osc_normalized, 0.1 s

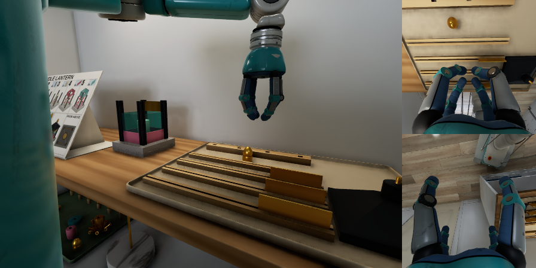R 354 -246 1050, 0 0 -100, 50 86 0, 126, tips 0 -73 123, 72 0 123, 0 72 123, -72 0 123. L 475 293 946, 0 0 -100, 92 -40 0, 18, tips 0 15 123, 15 0 123, 0 -16 124, -16 0 123. Base. Head 51 12. Camera 137 73 986, 61 76 -21, 78 -63 0

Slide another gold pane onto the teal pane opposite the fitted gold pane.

[0.000, 0.000, 0.000, 0.000, 0.000, 0.000, -1.00, 0.000, 0.000, 0.000, 0.000, 0.000, 0.000, 0.000, 0.000, 0.000, 0.000, 0.000, 0.000, 0.020, -0.132, -0.064, 0.000, 0.000, 0.000, 0.72, 0.000, 0.000, 0.000, 0.000, 0.000, 0.000, 0.000, 0.000, 0.000, 0.000, 0.000, 0.000, 0.000, 0.000, 0.000, 0.000, 0.000]
